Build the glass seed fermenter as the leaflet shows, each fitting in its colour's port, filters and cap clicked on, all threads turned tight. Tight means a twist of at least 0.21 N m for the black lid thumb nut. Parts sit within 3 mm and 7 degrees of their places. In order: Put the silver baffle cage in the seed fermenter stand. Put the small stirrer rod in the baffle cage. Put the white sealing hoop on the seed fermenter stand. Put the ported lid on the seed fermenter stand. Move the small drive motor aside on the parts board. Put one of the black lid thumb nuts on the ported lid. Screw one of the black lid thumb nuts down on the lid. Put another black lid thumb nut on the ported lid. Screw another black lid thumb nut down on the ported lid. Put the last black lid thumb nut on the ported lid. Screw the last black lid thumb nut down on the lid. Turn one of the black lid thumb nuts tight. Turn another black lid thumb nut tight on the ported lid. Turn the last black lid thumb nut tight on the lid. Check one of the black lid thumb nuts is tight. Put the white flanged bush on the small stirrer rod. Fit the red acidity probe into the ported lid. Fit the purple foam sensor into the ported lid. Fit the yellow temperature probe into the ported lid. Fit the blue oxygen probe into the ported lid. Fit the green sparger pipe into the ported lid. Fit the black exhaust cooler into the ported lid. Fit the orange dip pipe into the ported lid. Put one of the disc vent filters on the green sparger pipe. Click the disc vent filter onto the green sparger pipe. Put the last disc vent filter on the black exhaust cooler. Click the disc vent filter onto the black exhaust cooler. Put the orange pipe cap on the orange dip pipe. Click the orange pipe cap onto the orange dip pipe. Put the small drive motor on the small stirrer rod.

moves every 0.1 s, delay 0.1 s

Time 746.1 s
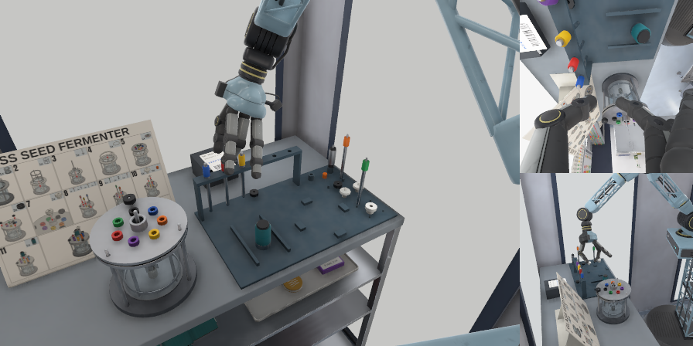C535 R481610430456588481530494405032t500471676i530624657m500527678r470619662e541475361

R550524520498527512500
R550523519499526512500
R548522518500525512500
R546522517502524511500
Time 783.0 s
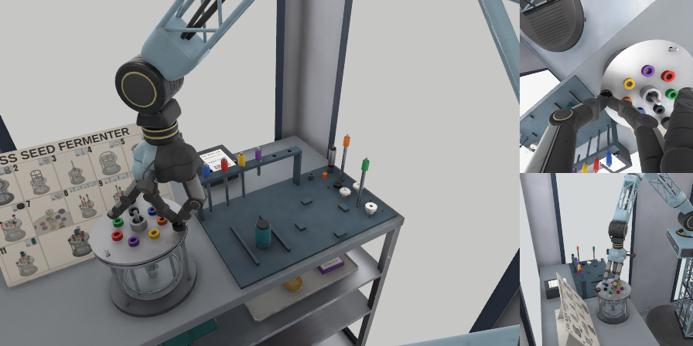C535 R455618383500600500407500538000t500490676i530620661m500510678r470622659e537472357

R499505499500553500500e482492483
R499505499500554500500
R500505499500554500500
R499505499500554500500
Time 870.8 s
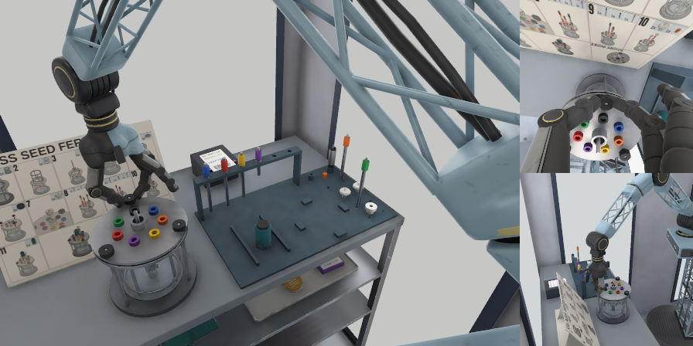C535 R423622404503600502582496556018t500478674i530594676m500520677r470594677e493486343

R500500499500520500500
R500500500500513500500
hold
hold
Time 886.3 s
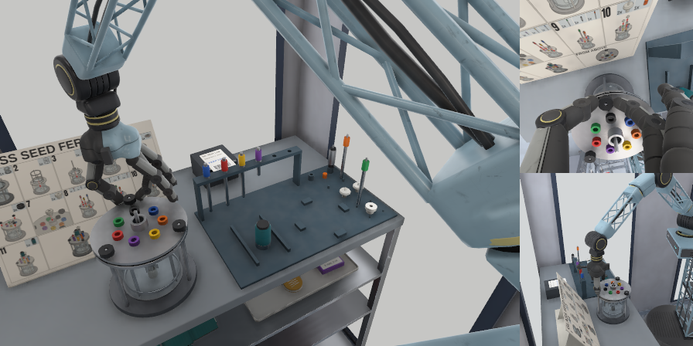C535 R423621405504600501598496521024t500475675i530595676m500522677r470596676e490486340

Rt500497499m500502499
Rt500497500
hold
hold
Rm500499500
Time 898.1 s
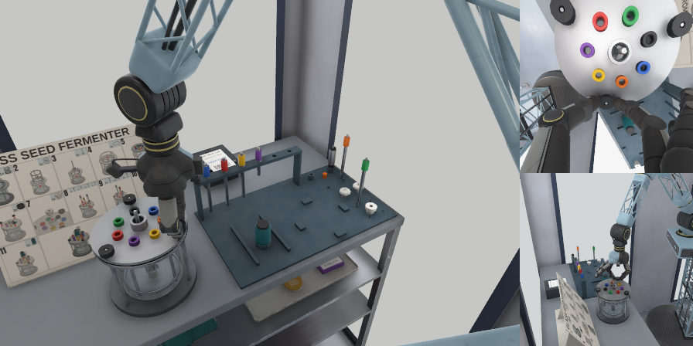C535 R455622382500600503500497600019t500478675i530619662m500520677r470620661e518466339

Rt500533483i500492506m500451470r500492506
Ri500492505r500492505
Ri500492505r500492505
Ri500492505r500492505
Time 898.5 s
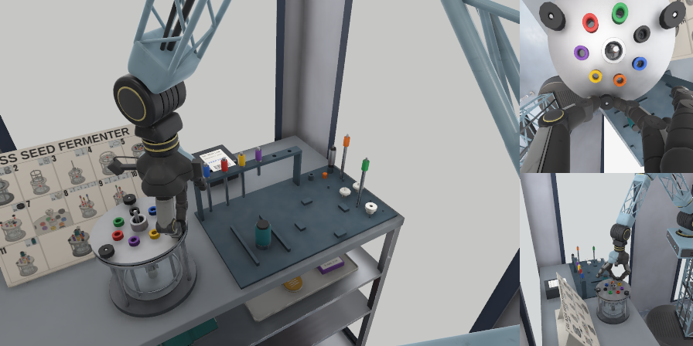C535 R455622382500600503506497600018t500478675i530611667m500520677r470611667e518466339

Ri500492505r500492505
R500500500500502500500i500492505r500492505
R500500500500509500500i500492504r500492504
R500500500500516500500
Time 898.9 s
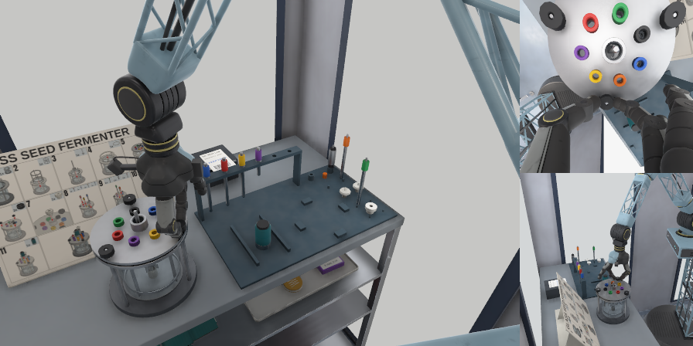C535 R455622382500600503506497600018t500478675i530602673m500520677r470602673e518466339

R500500500500513500500
R500500500500506500500i500497501r500497501
hold
hold
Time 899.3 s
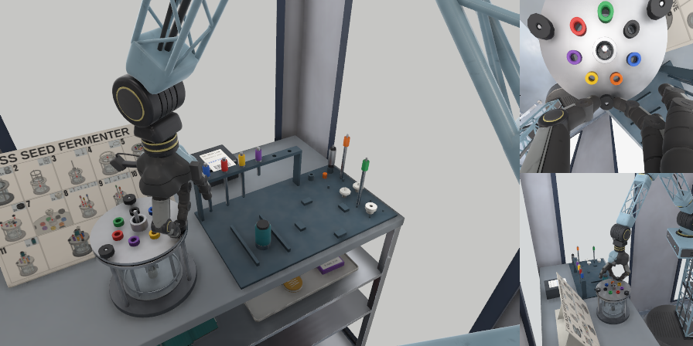C535 R455622382500600503520497598018t500478675i530595676m500520677r470595676e516465337

R500500500500509500500
R500500501500516500500
R500500500500513500500
R500500500500506500500
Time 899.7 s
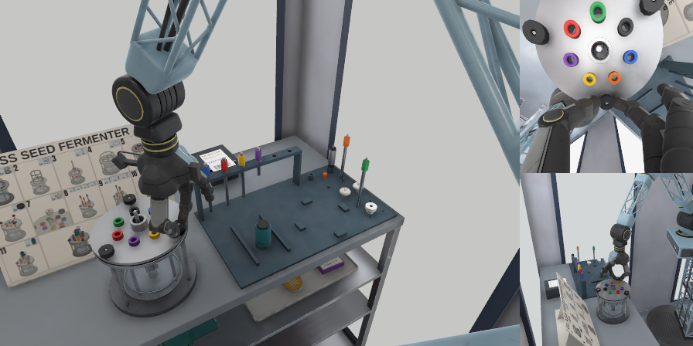C535 R455622382501600503532496595019t500478675i530594676m500520677r470594676e515465335

hold
hold
R500500501500510500500
R500500501500517500500
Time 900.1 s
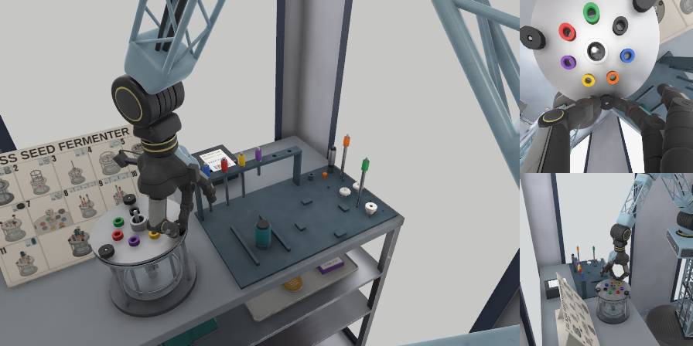C535 R455622382501600504533496594019t500478675i530594676m500521677r470594676e514465335

R500500500500515500500
hold
hold
R500500500500511500500
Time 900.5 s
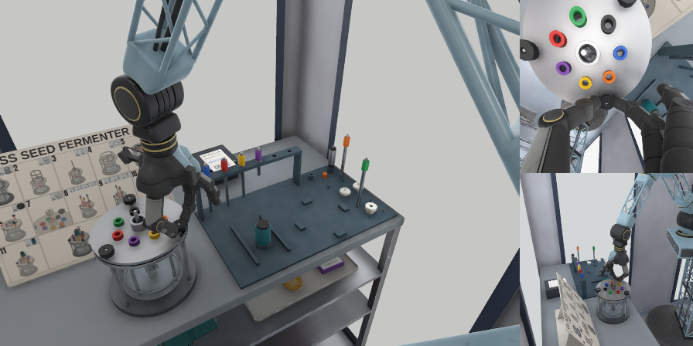C535 R455622382501600503546496589019t500478675i530594676m500521677r470594676e513465334

R500500501500518500500
R500500500500516500500
hold
hold
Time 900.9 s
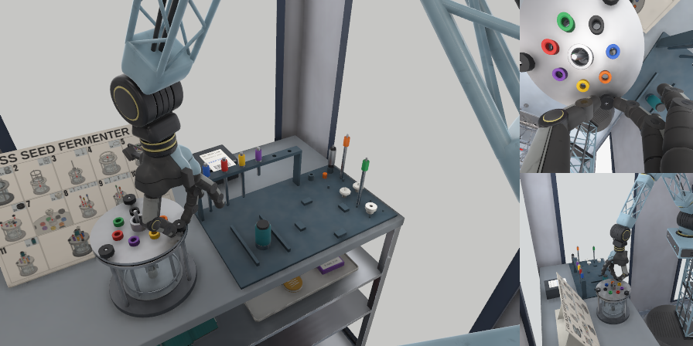C535 R455622382502600503559496581019t500478675i530594676m500521677r470594676e511465332

R501500500499506500500
R501500500499510500500
R501500500500512500500
R501500500500512500500
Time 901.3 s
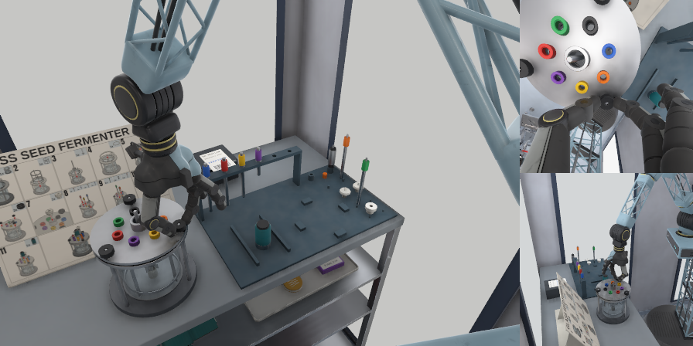C535 R455622382502600502565497576019t500478675i530594676m500521677r470594676e511465332

hold
R501500500500504500500
hold
hold
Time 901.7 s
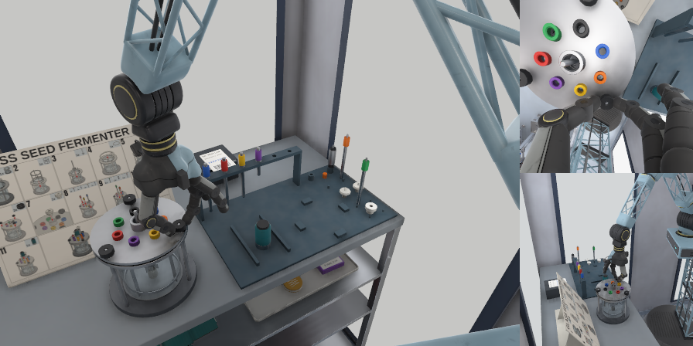C535 R455622382502600503572497570019t500478675i530594676m500521677r470594676e510465331

Rt500525488m500460479
Rt500509497m500485495
Rt500499500m500500501
Rm500501500
hold
Rt500500499m500500499
Rt500498500m500502500
Rt500494500i500510495m500506500r500510495
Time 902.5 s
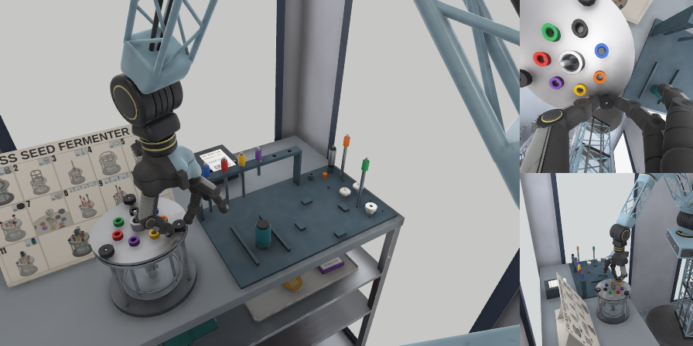C535 R455622382502600503572497569024t500476675i530594676m500523678r470594676e510465331

Rt500492501i500520489m500507500r500519489
Rt500491501i500520489m500505500r500520489
Rt500492501i500519488m500502500r500519487
Rt500493501i500513490r500512491
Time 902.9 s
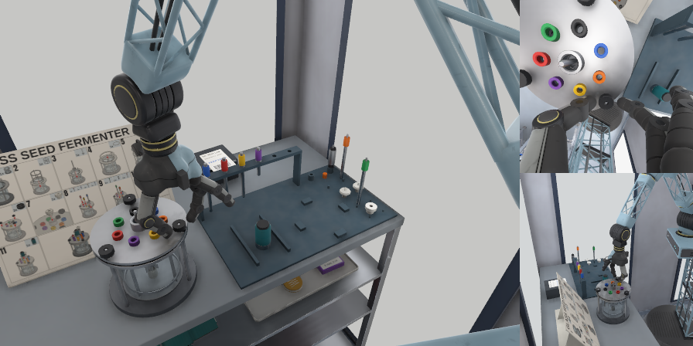C535 R455622382502600503573497569036t500470675i530613666m500529678r470613666e510465331

R499500500500498500500r500509493
R500499500500489500500t500496501i500505495
R500498500500478500500r500503497e510499508
R501497500500467500500t500499501r500501499
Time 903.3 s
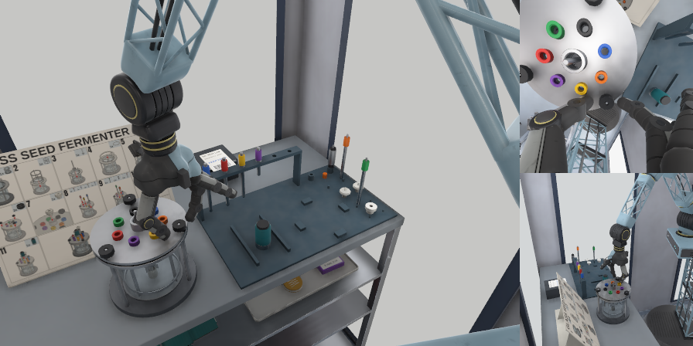C535 R455621382502600503561497579042t500464676i530623658m500529678r470624658e511465332

R500498500500460500500t500503500
R500499500500458500500t500504500
R500499500500460500500i500501500
R500499500500469500500t500503500
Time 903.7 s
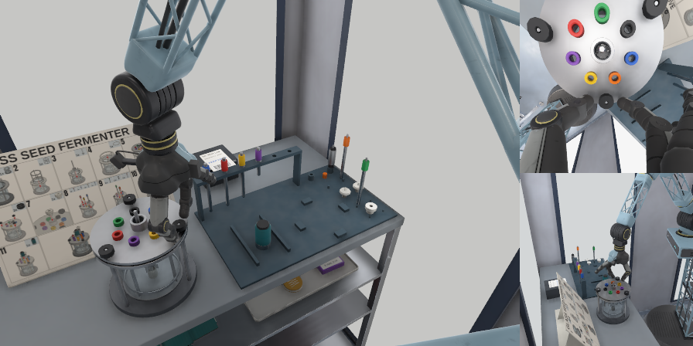C535 R455621382501600504509496600039t500467676i530625657m500529678r470625657e517465337

R500499500499479500500
R500500500499487500500
R501500500500492501500
R501500500500496501500
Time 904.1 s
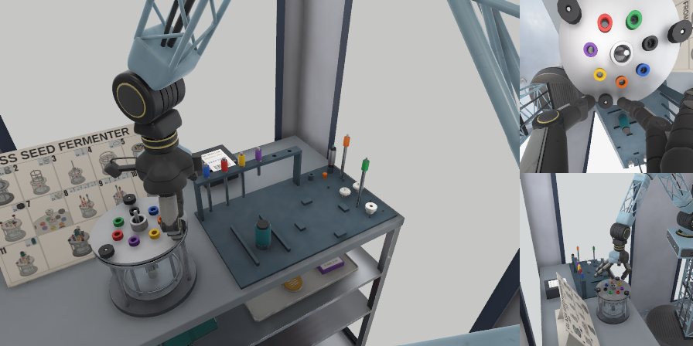C535 R455621383500600503487497599038t500468676i530625657m500529678r470625657e519465340

R500499500500498500500
R500500500
R500500500500499500500
hold
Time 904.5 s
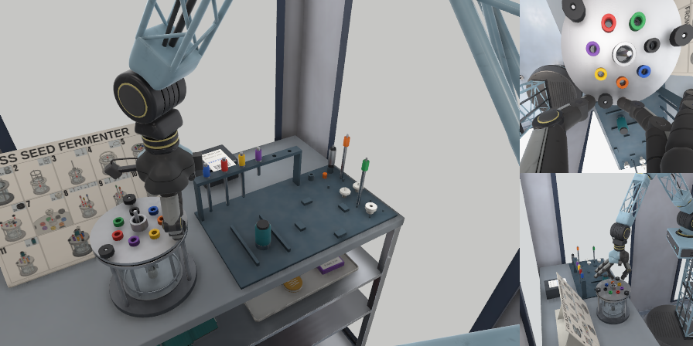C535 R455621382499600503484497599037t500469676i530625657m500529678r470625657e520465340

hold
hold
R501502499t500502500m500499500
R501503498t500506500m500495500
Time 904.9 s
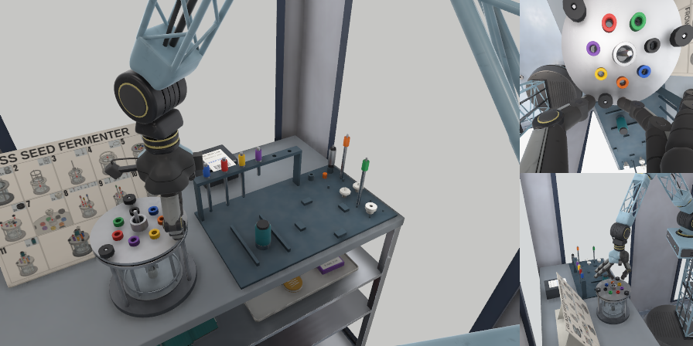C535 R455621382499600503483497599037t500469676i530625657m500529678r470625657e520465340

Rt500509500m500492500
R500501500500501500500m500489500
R501501500500507500500m500496500
R501501500500512500500m500499500
